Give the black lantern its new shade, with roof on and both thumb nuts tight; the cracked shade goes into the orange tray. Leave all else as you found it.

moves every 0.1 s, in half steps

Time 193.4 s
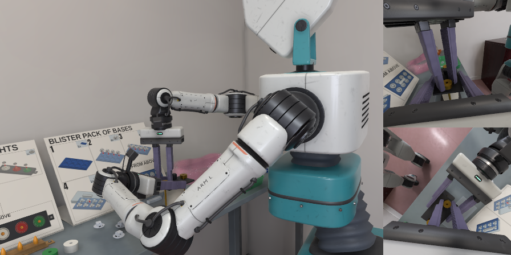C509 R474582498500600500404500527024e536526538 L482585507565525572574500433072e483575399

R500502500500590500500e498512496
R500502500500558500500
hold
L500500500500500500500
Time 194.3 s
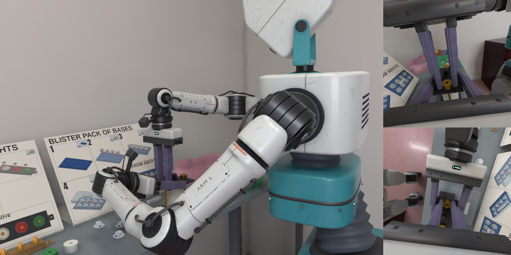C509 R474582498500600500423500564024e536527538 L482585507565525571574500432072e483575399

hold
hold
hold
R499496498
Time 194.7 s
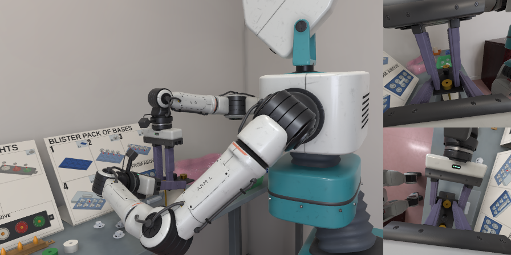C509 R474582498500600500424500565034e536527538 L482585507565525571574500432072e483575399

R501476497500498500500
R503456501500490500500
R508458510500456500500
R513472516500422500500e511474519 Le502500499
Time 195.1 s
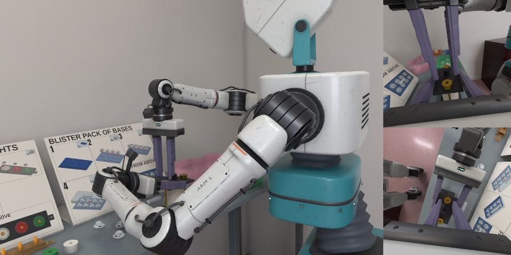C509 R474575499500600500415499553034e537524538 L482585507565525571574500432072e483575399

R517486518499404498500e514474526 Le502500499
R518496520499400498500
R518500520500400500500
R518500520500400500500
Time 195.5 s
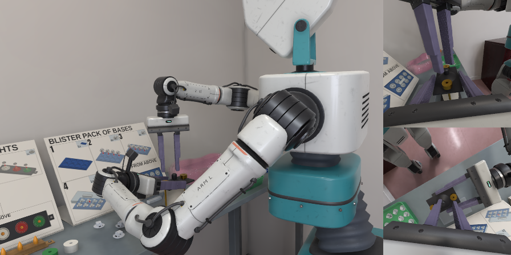C509 R479574504500600500404500473034e540520544 L482585507565525571574500432072e483575399

R518500520500400500500 L500500500498500501500
R518500520500400500500
R519500519500400500500
R519500517500398500500
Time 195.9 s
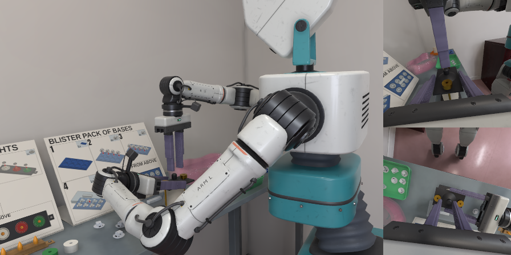C509 R482574507500600500440500420034e544520549 L482585507565525571574500432072e483575399

R517500518500398500500
R518500520500400500500
R518502520502400499500
R518506520502404499500
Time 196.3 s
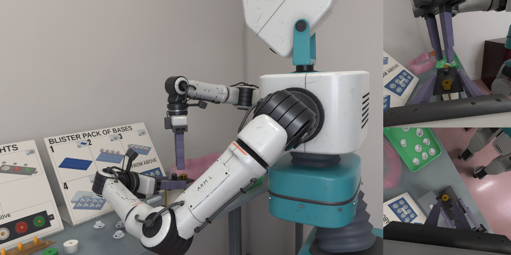C509 R486574512499600500512500401034e547521553 L482585507565526571574500432072e483575399

R515522515499420498500
R510538510499442498500
R506538506500470500500
R501528502
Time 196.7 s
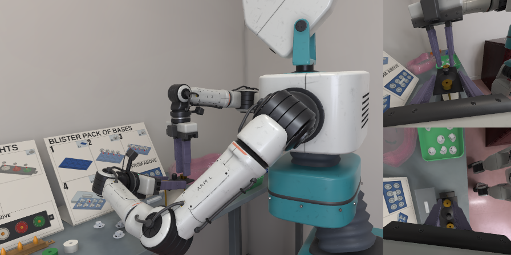C509 R488581514500600500554500416034e550524556 L482585507565525571574500432072e483575399

R500516500
R500506500500500500500
R500502500
hold
hold
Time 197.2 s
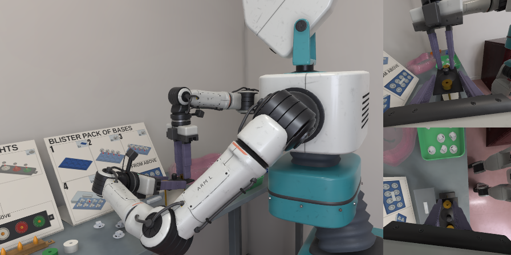C509 R488582514500600500554500416034e550525556 L482585507565525571574500432072e483575399

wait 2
R502498499500500500476
hold
R500498500
hold
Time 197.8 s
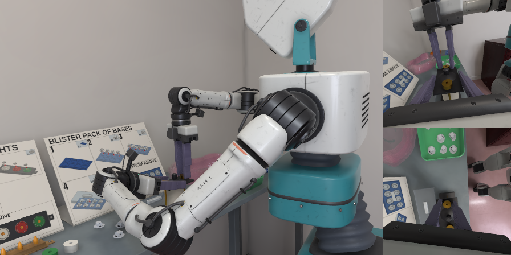C509 R488582514500600500554500416024e550525556 L482585507565525571574500432072e483575399

hold
hold
R500500500500508500500
R500500500500544500500
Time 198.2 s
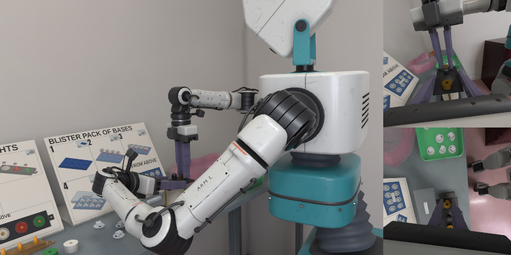C509 R488582514500600500549500413024e550525556 L482585507565526571574500432072e483575399

R500500500500586500500
R500500500500606500500
R500500500500610500500
R500500500500610500500
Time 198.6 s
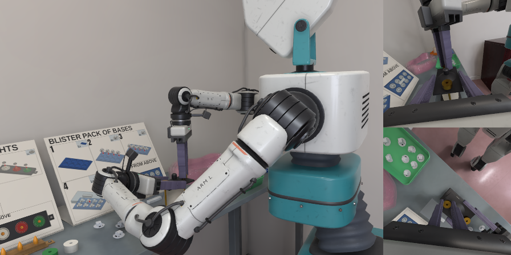C509 R488582514500600500484500401024e550526556 L482585507565526571574500432072e483575400

R500500500500602500500
R500500500500564500500
R500500500500524500500
hold
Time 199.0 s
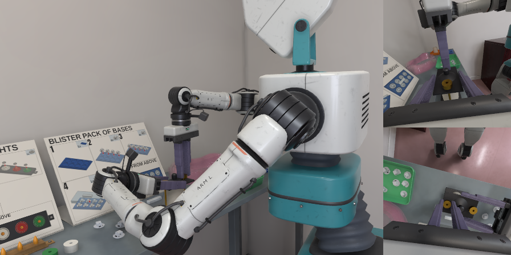C509 R488582514500600500440500420024e550526556 L482585507565526571574500432072e483575400

hold
R500500500500534500500
R500500500500566500500
R500500500500576500500
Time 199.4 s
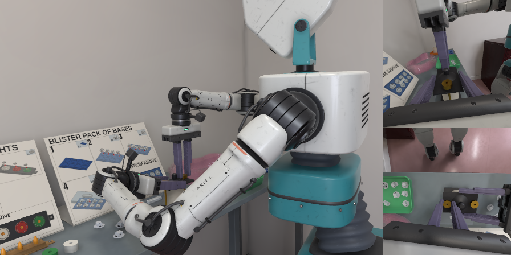C509 R488582514500600500419500442024e550526556 L482585507566526571573500432072e483575400

R500500500500578500500
R500500500500580500500 L500500500498498501500
R500500500500574500500
R500500500500546500500
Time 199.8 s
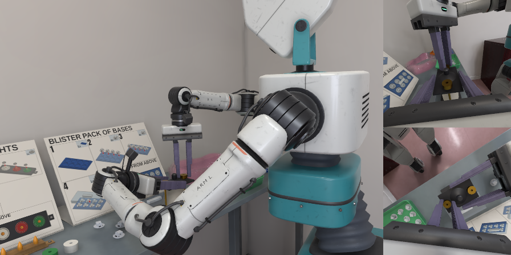C509 R488582514500600500400500491024e550527556 L482585507566526571573500432072e482575400

R500500500500520500500
hold
hold
R500500500500502500510 L500500500500498500526
hold
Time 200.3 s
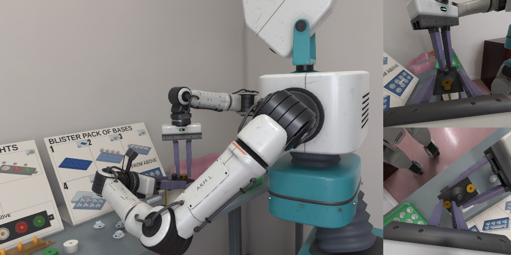C509 R488582514500600500400500494024e550527556 L482585507566526571573500432072e483575400

hold
hold
R500496500500500500500
R500472500
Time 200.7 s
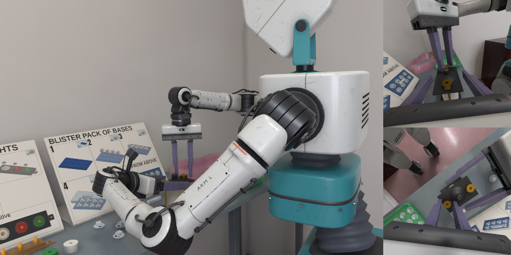C509 R488582514500600500400500495034e550527556 L482585507565526571574500433098e483575399

R504448500501494502506e503458505 L498500496
R520442498503476514500e524452523 L482494480
R537448496506456524508e548472542 L465486460
R545462496509446529500 L445476441
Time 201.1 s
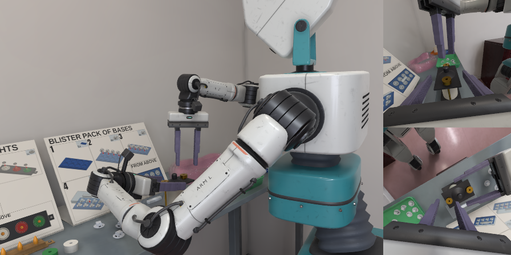C509 R492571514490599502403491478048e555519561 L478584503565526571574500433098e482574397

R547470495512442530507 L435464431
R549476494518442529500 L438448432
R546476493521444530505 L446434443
R540478494520452523500 L461440458
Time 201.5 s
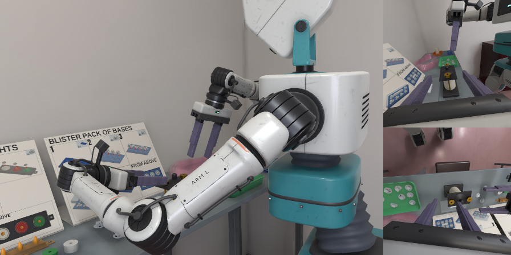C509 R503565512465594504426475437060e568518570 L465573489565526572574500433098e476567391

R532484496516464516500 L476456472
R517492498509482509500 L488478486
hold
R500500500500500500500
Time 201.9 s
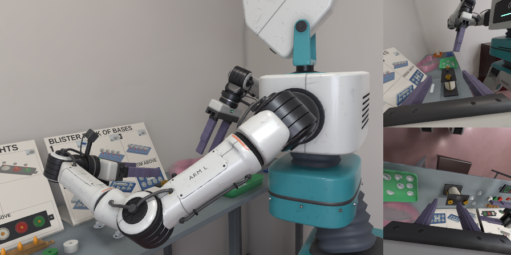C509 R507562512456590505440475424060e573518572 L462567485565526571574500433098e475564390

hold
hold
hold
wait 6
L500498500
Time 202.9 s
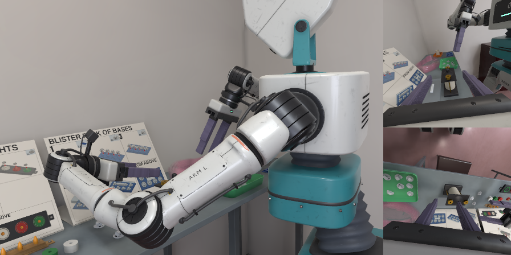C509 R507562512456590505440475424060e573518572 L462567485565526571574500433098e475564390

hold
hold
hold
hold
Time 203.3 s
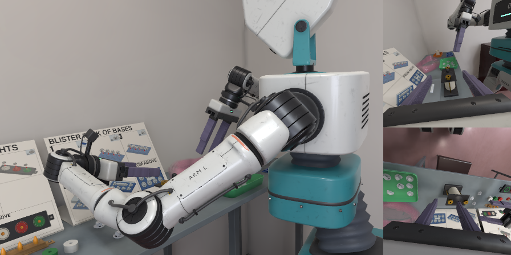C509 R507562512456590505440475424060e573518572 L462567485565526571574500433098e475564390

done
